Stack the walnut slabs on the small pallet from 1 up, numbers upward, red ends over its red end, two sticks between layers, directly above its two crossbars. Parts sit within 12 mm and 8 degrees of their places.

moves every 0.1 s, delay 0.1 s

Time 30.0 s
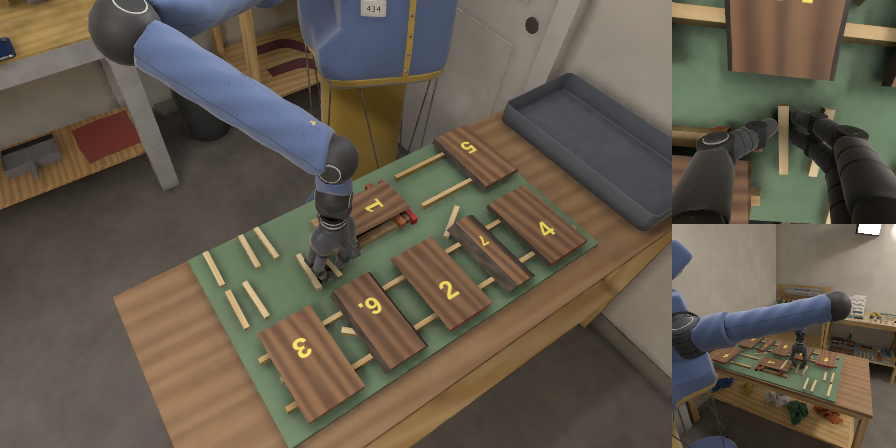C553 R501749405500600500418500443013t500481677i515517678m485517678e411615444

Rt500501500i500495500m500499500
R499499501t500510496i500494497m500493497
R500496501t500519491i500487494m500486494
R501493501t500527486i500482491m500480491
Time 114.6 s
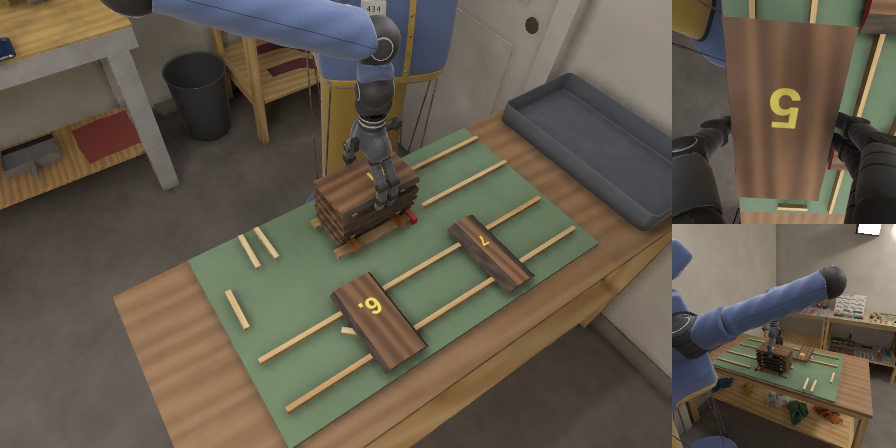C553 R521715443500600498554498416125t500424677i515572678m485572678e418594447

hold
R501499502t500521502i500484502m500484502
R501502501t500507501i500495501m500495501
R501504500501500499500t500499500i500501500m500501500
Rt500498500i500502500m500502500
R501497501t500498500i500503500m500503500
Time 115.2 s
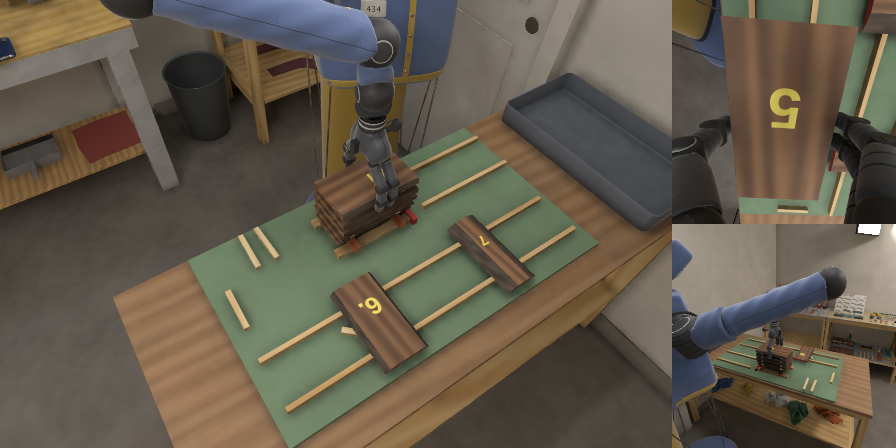C553 R521716443501600499554499416128t500422677i515573678m485573678e418595447

R501489501t500497500i500504500m500504500
R501480501t500494500i500508500m500508500e497487508
R501475501m500507500e499476512
R501476502t500498500e501472514
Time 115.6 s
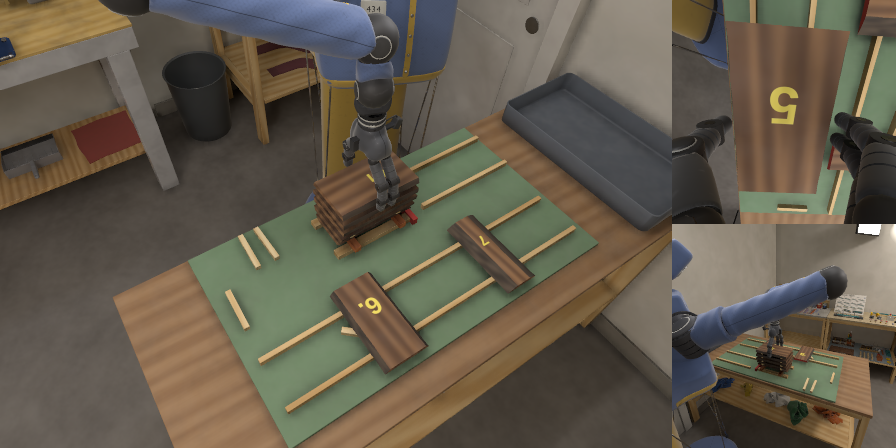C553 R521711443501600499554499416141t500416677i515580678m485580678e417589450

R501485502e500482510
hold
hold
hold
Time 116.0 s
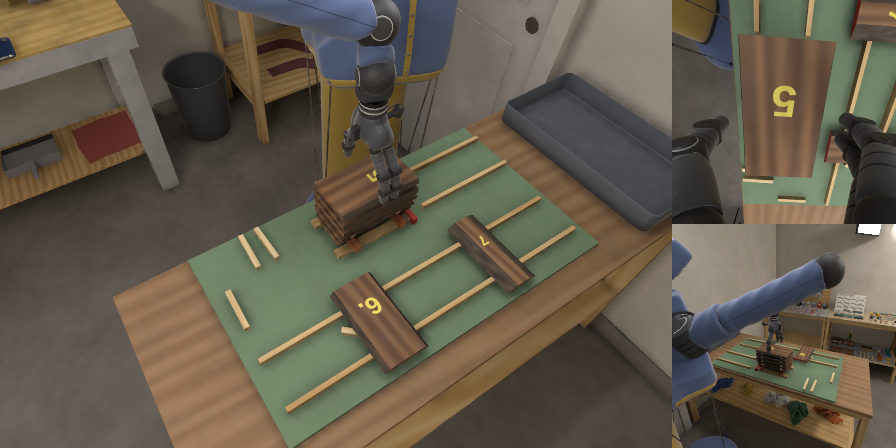C553 R521706443501600499554498416145t500415676i515582678m485583678e418584452

hold
hold
R501498502
hold
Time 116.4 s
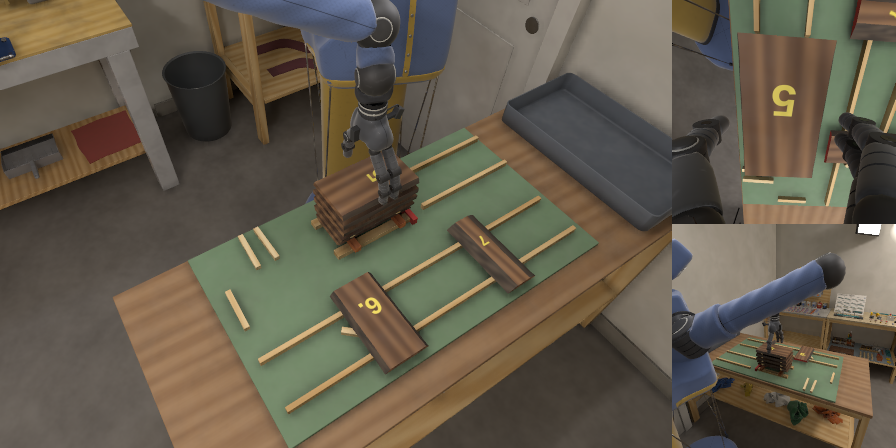C553 R521706443501600499554499416145t500415676i515582678m485583678e418584452

hold
hold
R498496499500498501500t500509500i500492500m500492500
R493494495500495501500t500513500i500488500m500488500
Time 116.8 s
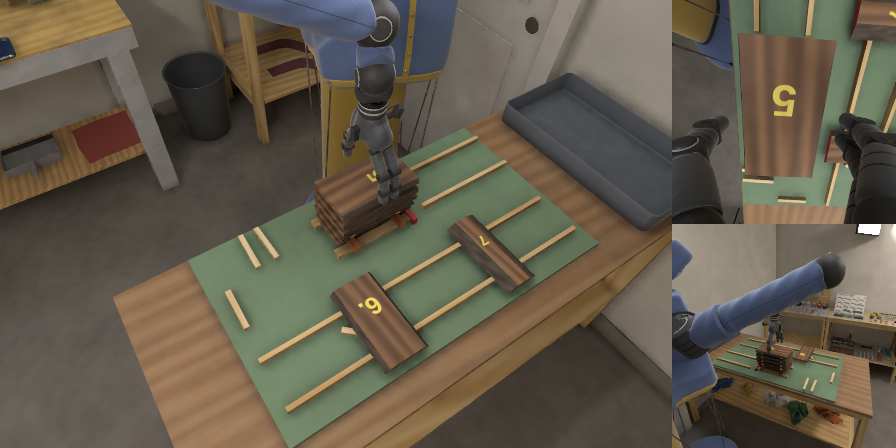C553 R520706443501600499555499417140t500418677i515580678m485580678e417584452

R483493486500490500500t500511500i500489500m500489500
R472493476500483500500t500506500i500489500m500489500
R460495467500477500500t500504500i500489500m500489500e467507518
R454498462500473500500t500505500i500489500m500489500e467506520
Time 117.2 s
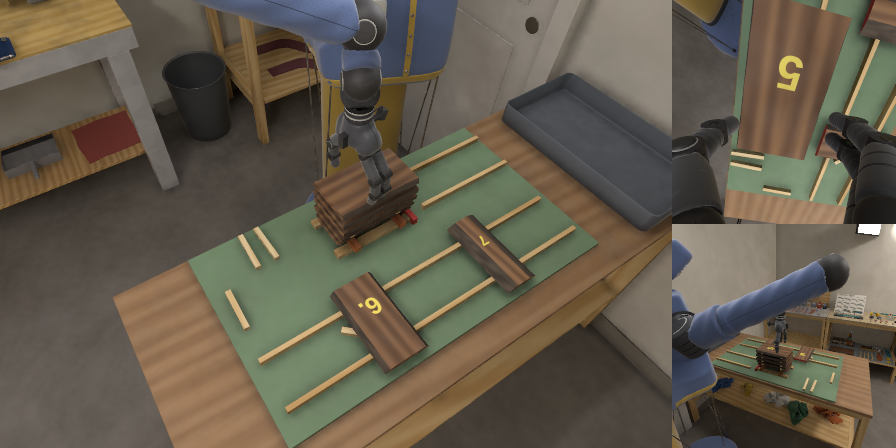C553 R511704435501600500570499428115t500429677i515567678m485567678e410585456

R452498459500472501500t500507500i500489500m500489500e469508518
R452499459500472501500t500508500i500488500m500488500e474509515
R454503460499472501500t500509500i500488500m500488500e479509512
R455509461499472501500t500509500i500488500m500488500e483510509
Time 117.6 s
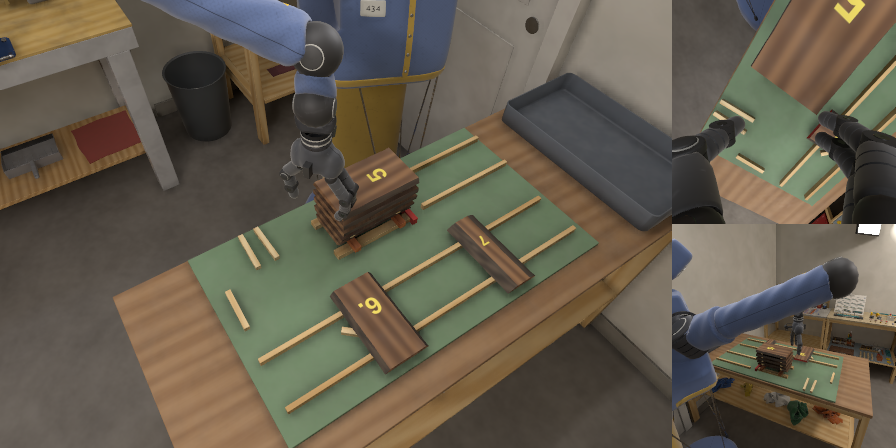C553 R488704415502600501595499467089t500439677i515551678m485551678e395589465

R456518462499473501500t500509500i500488500m500488500e486513505
R457525464499475501500t500509500i500488500m500488500e490516500
R458531465499476501500t500509500i500488500m500488500e492518497
R460534466498476501500t500511500i500495500m500495500e495517496
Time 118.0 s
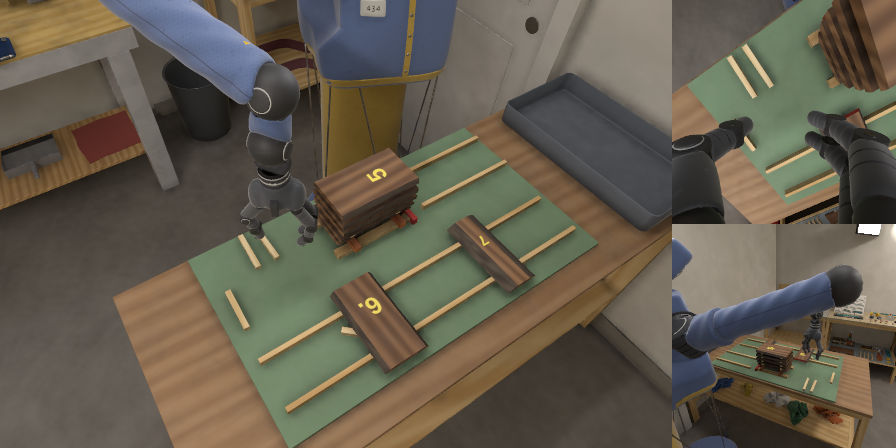C553 R471713400501600502600499501067t500449677i515538678m485538678e391593466

R460535466498476501500t500512500i500495500m500495500
R461534466498476501500t500512500
R464532469498478501500t500502499i500497499m500497499e495532491
R469530473499481501500t500509498i500491498m500491498e491542491
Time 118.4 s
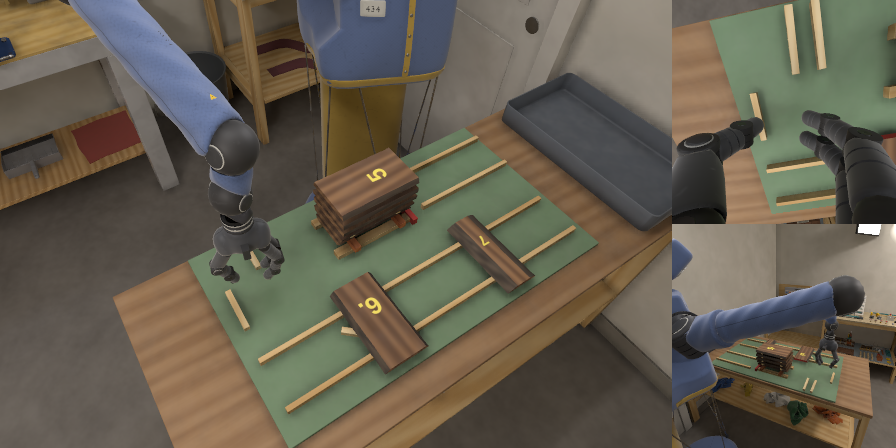C553 R454728385501600501593499536047t500463677i515532678m485532678e389600464

R478525482499487501500t500502500i500499500m500499500e494533493
R488518490498492501500t500510498i500494499m500494499e499517495
R497509497t500501501i500504501m500504501e501510496
R500502499
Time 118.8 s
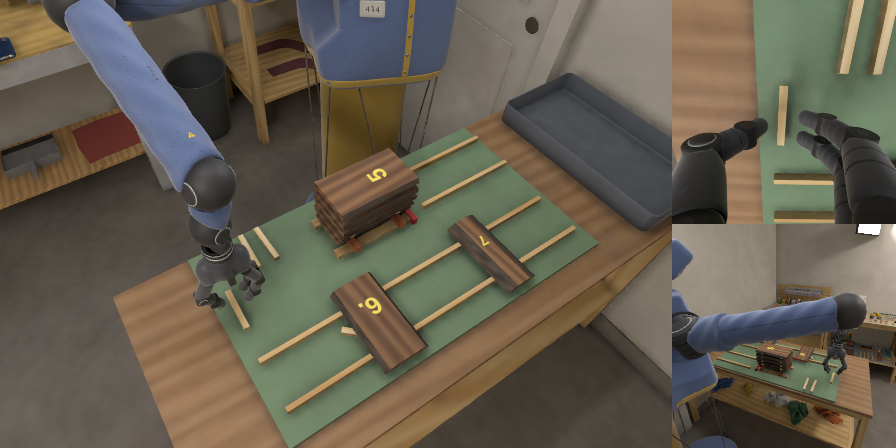C553 R445738378500600500586500551035t500470675i515527677m485527677e387612462

hold
R501499501500500500500
hold
hold
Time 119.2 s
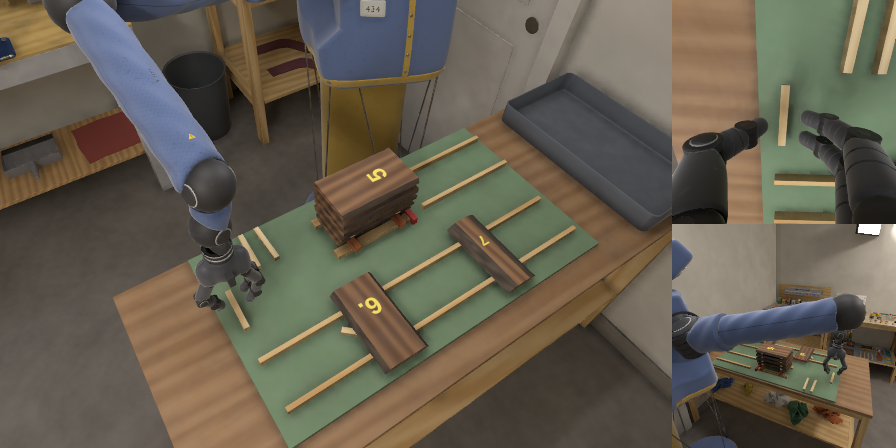C553 R445739378500600500586500551041t500467677i515531678m485531678e387612461

R501507500t500504500i500496500m500496500
R501516499t500505500i500495500m500495500e501517494
R501522499t500505500i500495500m500495500e499525494
R501520500t500505500i500495500m500495500e498522496
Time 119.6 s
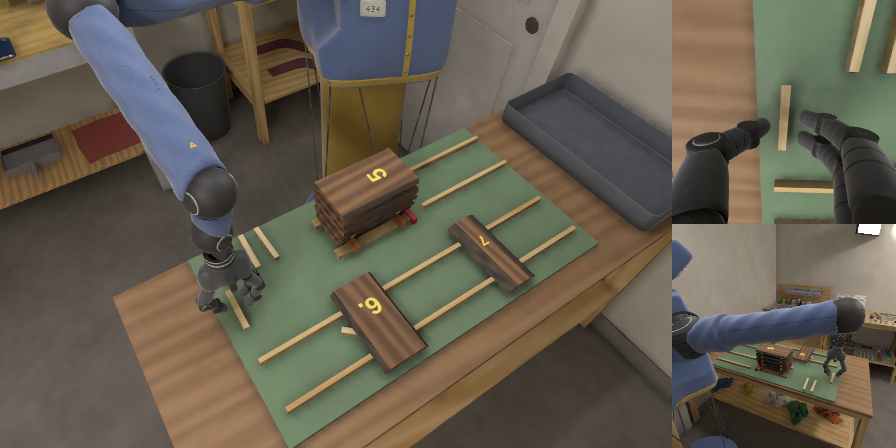C553 R445743377500600500586500551034t500471677i515527678m485528678e387615460

R501514501t500505500i500495500m500495500
R501507501t500505500i500495500m500495500
R501502501t500505500i500495500m500495500
Rt500505500i500495500m500495500
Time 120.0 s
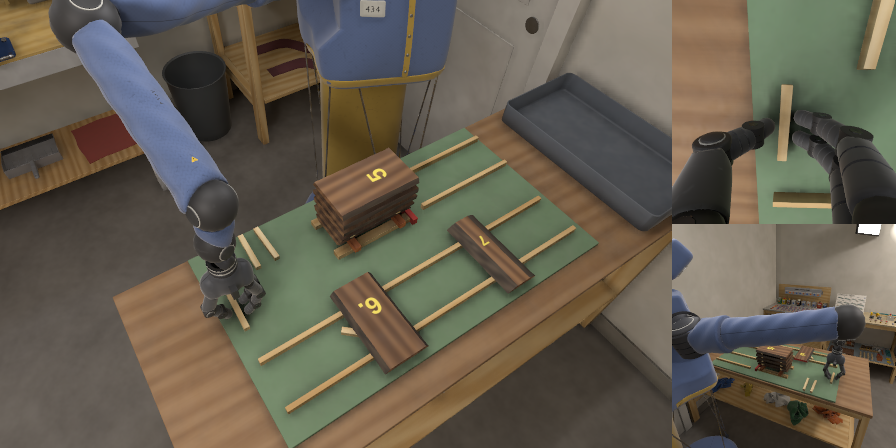C553 R445749377500600500586500551022t500477677i515522678m485522678e387621459

Rt500505500i500495500m500495500
Rt500505500i500495500m500495500
Rt500505500i500495500m500495500
R501500502t500501500i500495500m500495500
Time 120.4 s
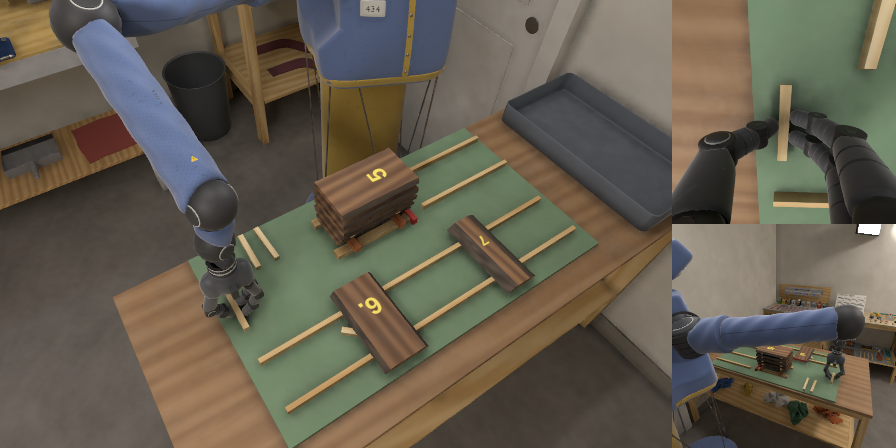C553 R445749377500600500586500551012t500482677i515516678m485517678e387621459

Rt500505498i500496499m500496499
Rt500515493i500490495m500490495
R501498502t500525488i500484492m500484492
R500495502t500526487i500482491m500482491
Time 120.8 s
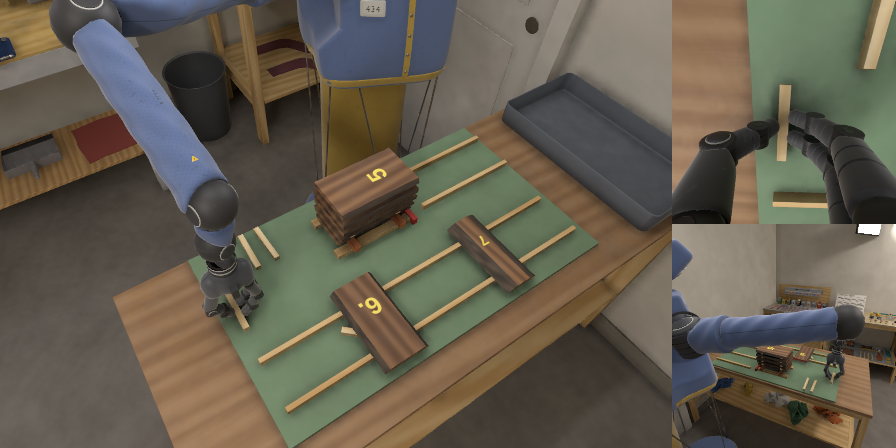C553 R445749377500600500586500551009t500483676i515514678m485515678e387621459

R501491501i500481492m500482492
R502488502t500524488
R507481507
R513473513e500484504
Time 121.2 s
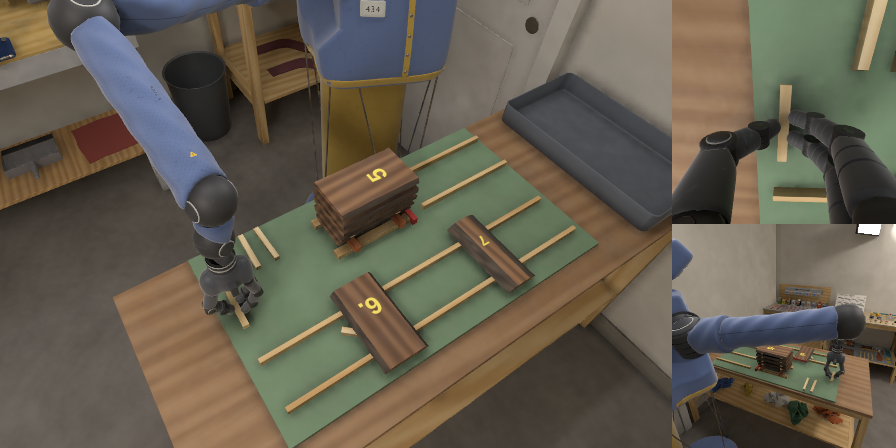C553 R446745378500600500586500551008t500484676i515514678m485515677e386619460

R523467521e501479505
R533464529500499500500e501481505
R538465535e501485504
R540464538e503484503
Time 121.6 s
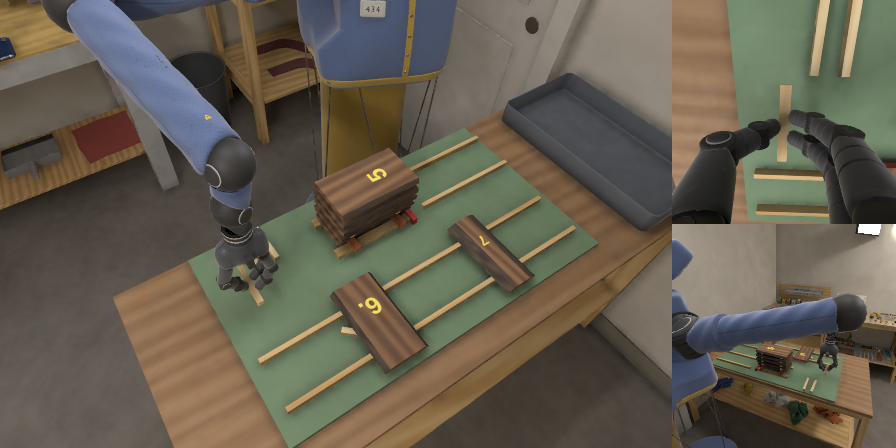C553 R456733387500600499586501552008t500484676i515514678m485515677e386612463

R542464539e505484501
R542465539e507483500
R543465539e510482498
R543465539501499500500e512482497
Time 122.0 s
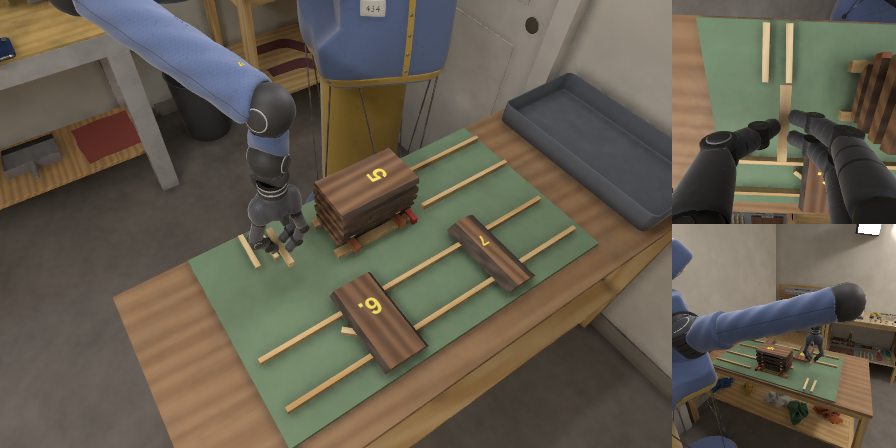C553 R475716405500600499585501552008t500484676i515514678m485515677e388602464

R544467540e514482496
R544471540e518479495
R545478541e526464497
R544485540e529463497
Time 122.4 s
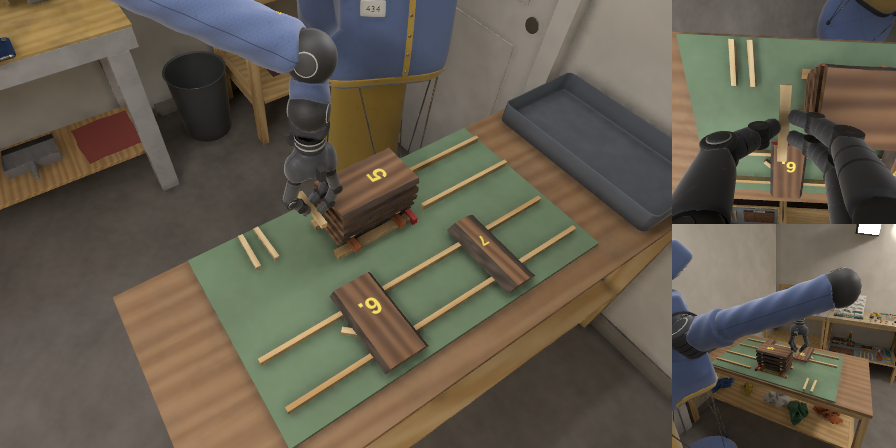C553 R491705420500600498585501553008t500484676i515514678m485515677e394594463

R537494535e523480494
R528503526501499499500e515497491
R516509515
R507509507
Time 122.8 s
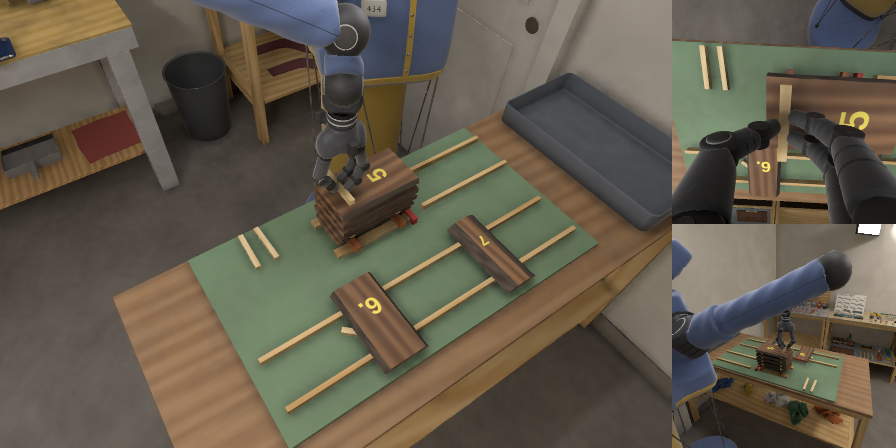C553 R505705433500600499585501553008t500484676i515514678m485515677e406584460

R503506503
R502502502
R502500502
hold
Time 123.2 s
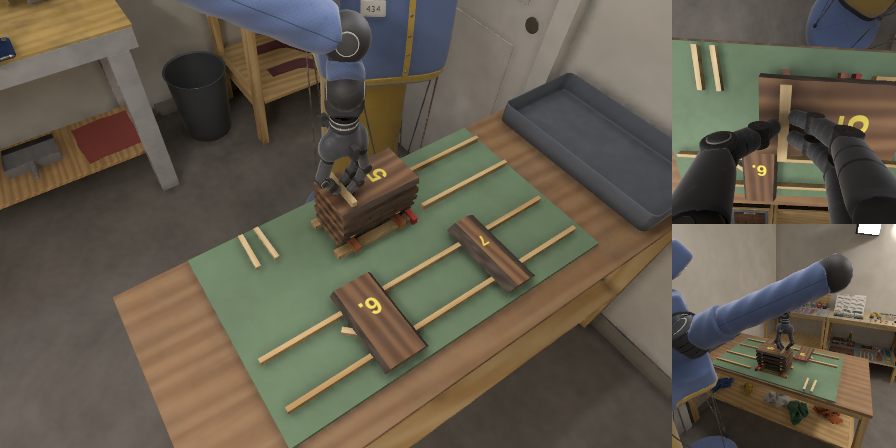C553 R505707434500600499585500553008t500484676i515514678m485515677e406585459

hold
R501499501
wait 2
R501501501t500512495i500490496m500490496
R502503501501500501500t500499500i500499500m500499500
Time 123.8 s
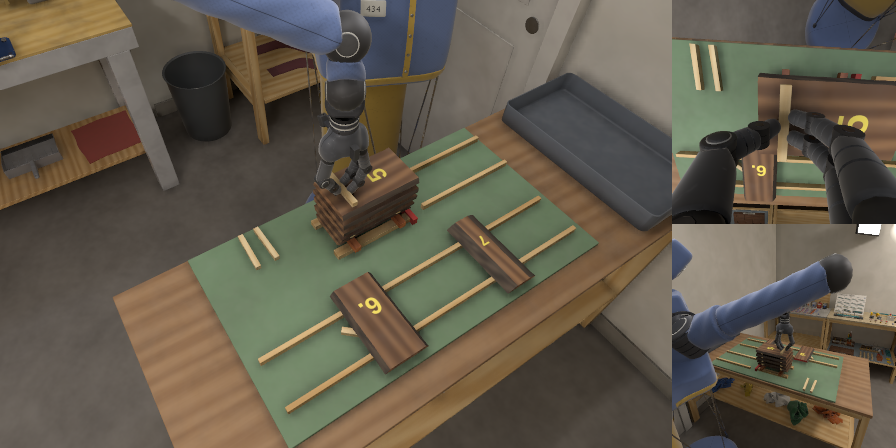C553 R506707434500600500585500553008t500484676i515514678m485515677e406585458

R502503501t500499500i500501500m500501500
Rt500498500i500503500m500503500
R500498502t500497500i500504500m500504500
R500495502t500492500i500509500m500509500
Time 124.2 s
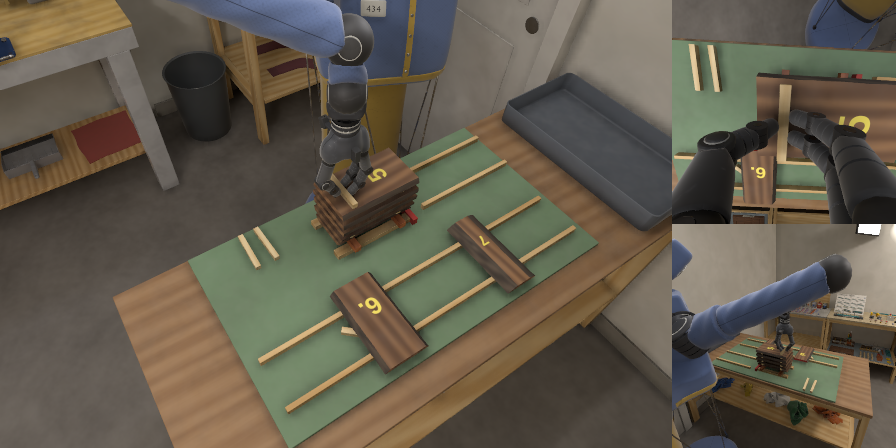C553 R506708434499600501585500553012t500482676i515516678m485516678e407586458

R501492501t500488500i500512500m500512500
R500490501t500492500m500509500
R494487500i500505500
R486484498
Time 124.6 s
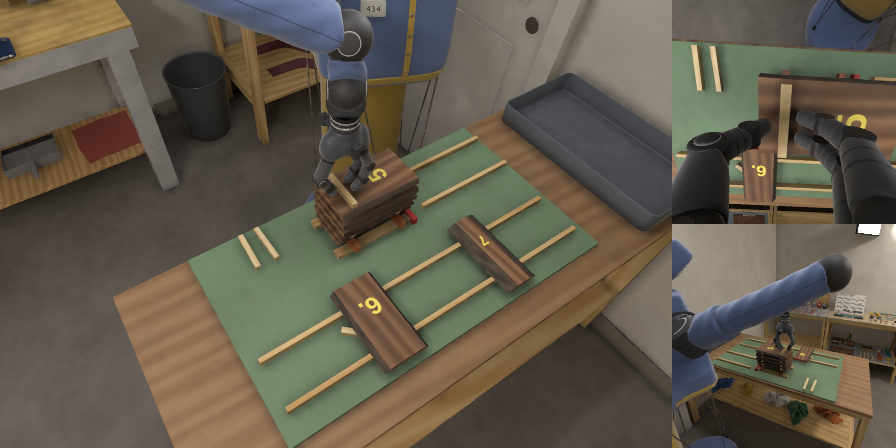C553 R505705434500600501584500554035t500471676i515528678m485528678e405584460

R473487494500499500500e475500519
R462493491e468505522
R454504489500499500500e463515522
R451517489500499500500e463523520
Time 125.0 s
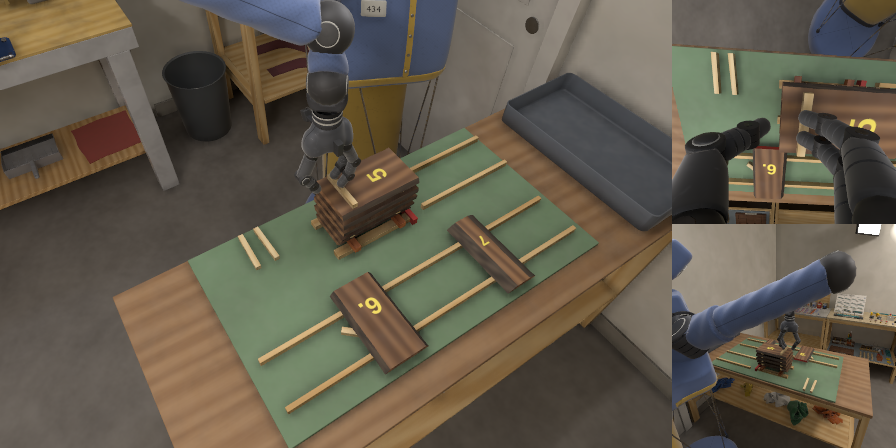C553 R495701431500600501584500554035t500470676i515528678m485528678e397584466

R453530489e468529515
R459539491500499501500e473530510
R465546492499499501500e478531506
R469549493499499501500e482531504
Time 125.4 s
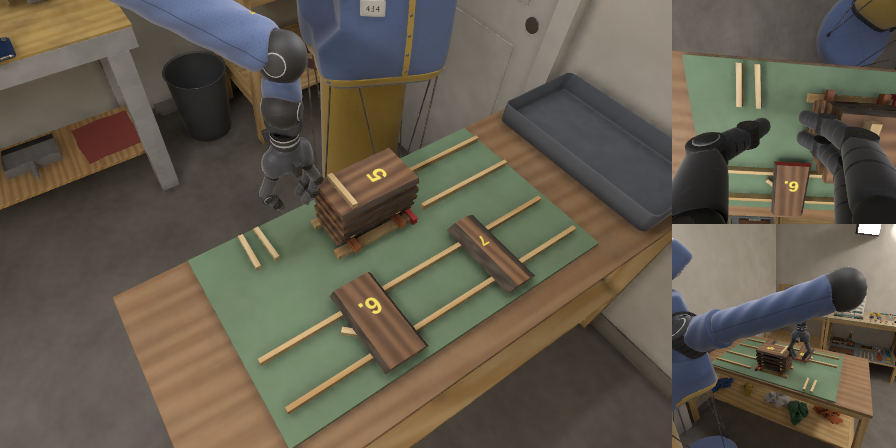C553 R475713425501600501583499556035t500470676i515528678m485528678e383595473

R474546495499499501500e486529502
R479539497e488525502
R487528498
R494518499
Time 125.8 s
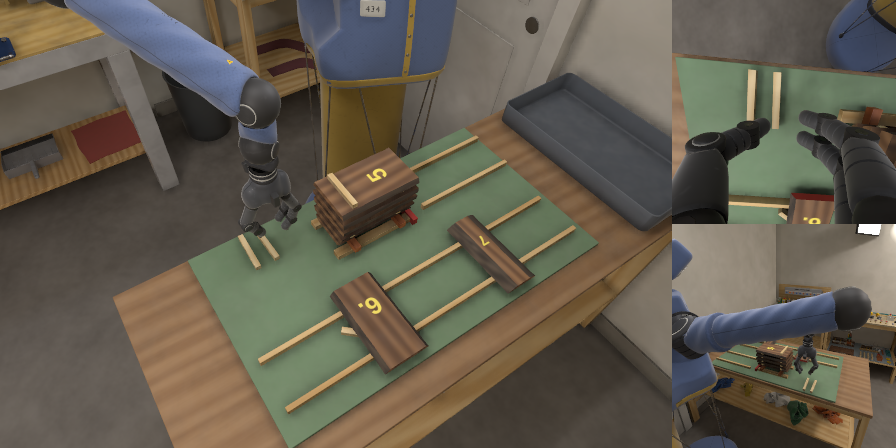C553 R462733422500600501583500556035t500470676i515528678m485528678e377606474

R498509500
R500503501
hold
hold
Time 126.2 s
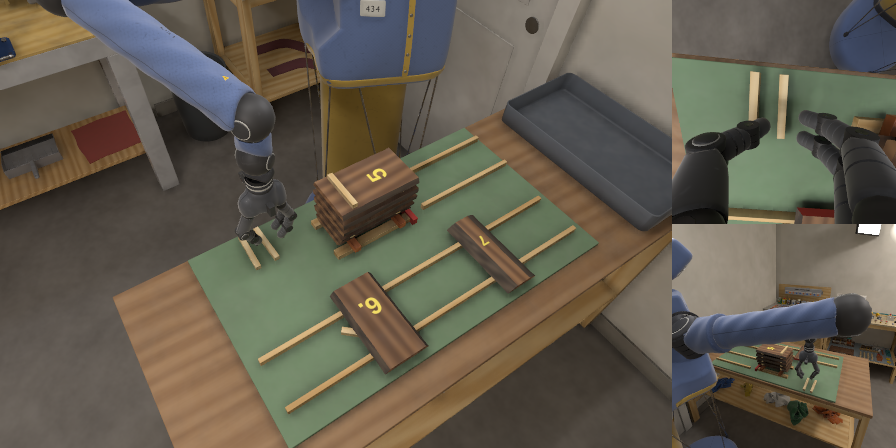C553 R460739422500600500583500556035t500470676i515528678m485528678e376610473

hold
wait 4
R500507500500499500500t500504500i500495500m500496500e497513499
R500516499e495523497
R500521499t500504500m500496500e496523496
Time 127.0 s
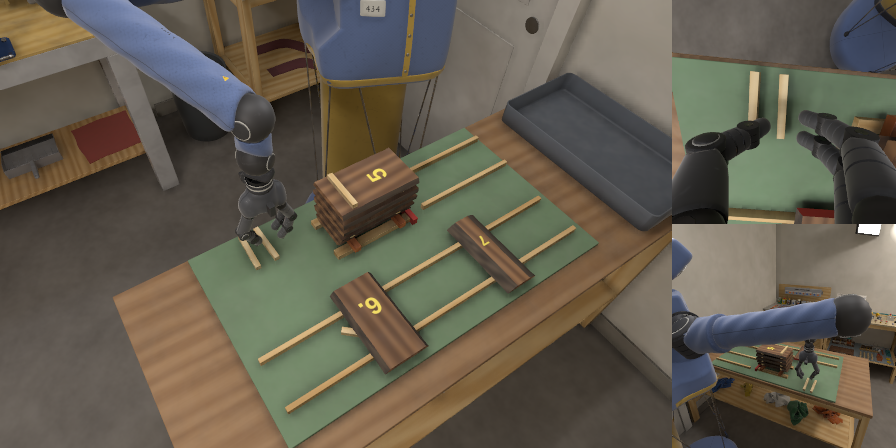C553 R460741422500600501582500557032t500472676i515526678m485527678e375614472

R501519500t500504500i500495500m500496500e500516495
R501514501t500504500i500495500m500496500e499510498
R501507501t500504500i500495500m500496500e498506500
R501502502t500504500i500495500m500496500e498504501
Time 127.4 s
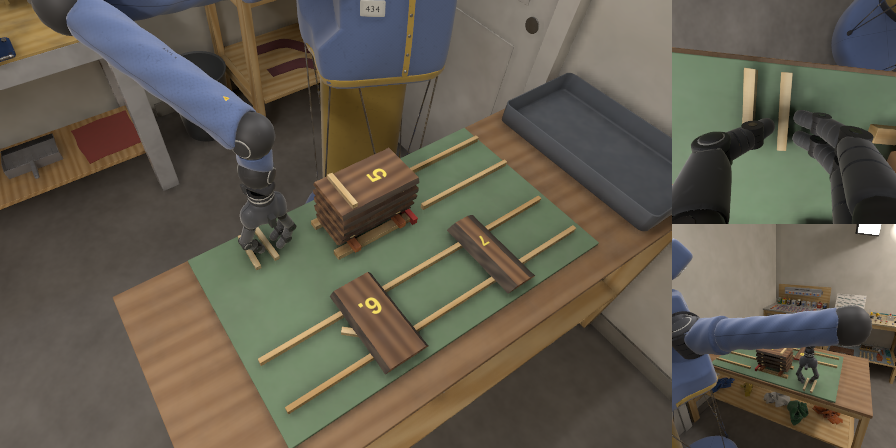C553 R460749421500600501582500557021t500477676i515520678m485522678e376618471

Rt500504500i500495500m500496500e498502501
R501499501t500504500i500495500m500496500
Rt500504500i500495500m500496500
Rt500499500i500499500m500496500
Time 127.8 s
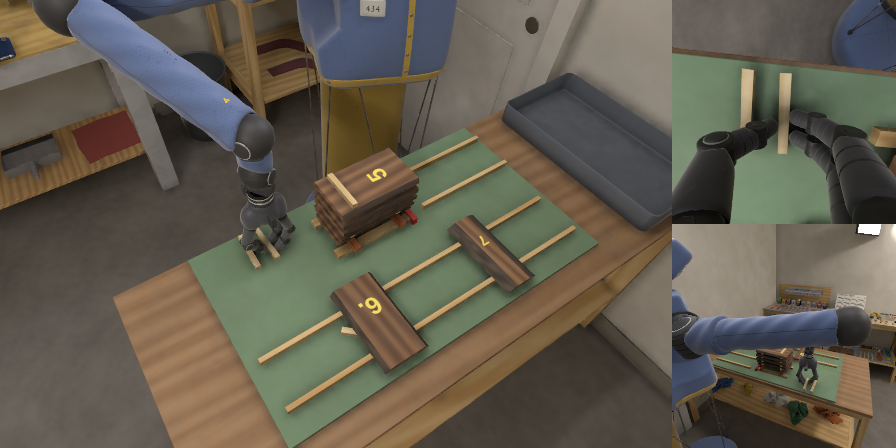C553 R460749421500600500582500557013t500481676i515516678m485518678e376618471

Rt500501500m500501500
R501497501t500509497i500493497m500494498
R501495501t500519492i500486494m500487495
R501492501t500525488i500480491m500481492
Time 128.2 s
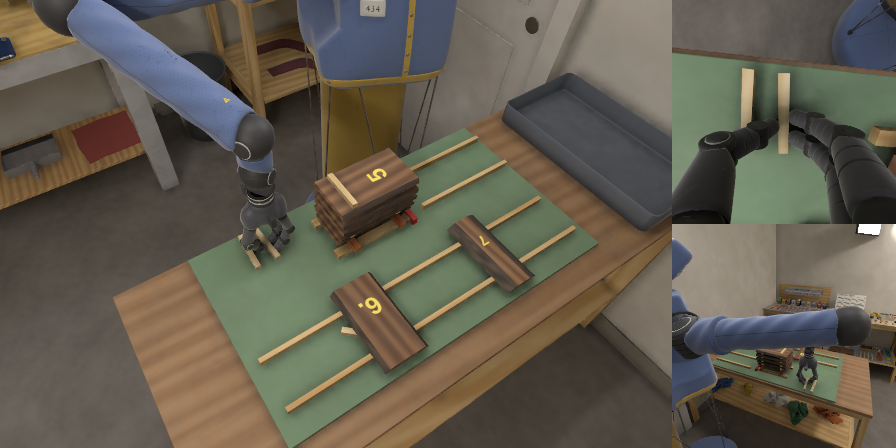C553 R460749421500600500582500557010t500483676i515515678m485516678e376618471

R502488501i500480491
R505480502i500479491m500481492
R509470504e501481504
R515458506e504472504
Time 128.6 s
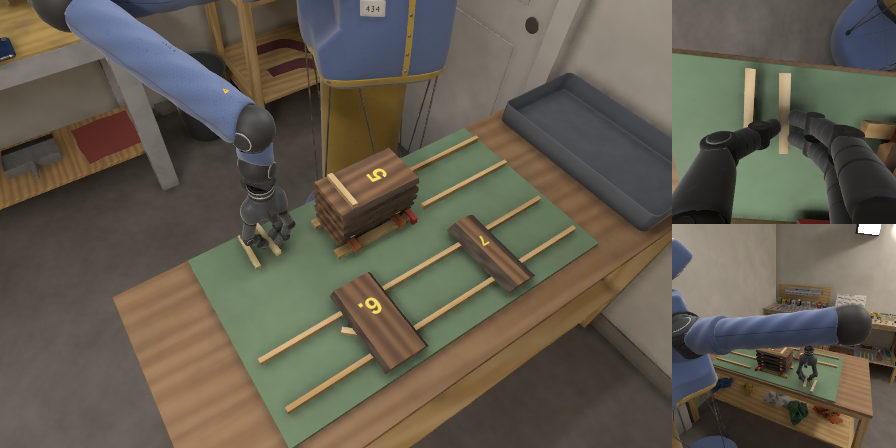C553 R461743421500600500582500557008t500484676i515514678m485515678e375616472

R521450509500500500500e507471503
R526446510e509471502
R529444511
R535446513501501500500
